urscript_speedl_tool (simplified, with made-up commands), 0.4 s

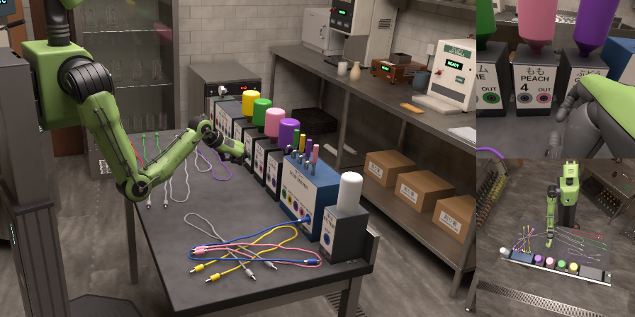R 12 727 1522, 5 90 43, 100 -4 -4, 7, tips 17 31 106, 18 62 107, 6 43 74, -10 40 66. Base. Camera 845, 2 42 91, 100 -4 0

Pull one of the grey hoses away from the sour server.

speedl(in_tool([0.000, 0.000, 0.000, 0.00, 0.00, 0.00]), a=5)
rq_move(235)
set_thumb([0.000, 0.000, 0.000])
set_index([0.000, 0.000, 0.000])
set_middle([0.000, 0.000, 0.000])
set_ring([0.000, 0.000, 0.000])
set_base([-0.035, 0.000, -0.024])
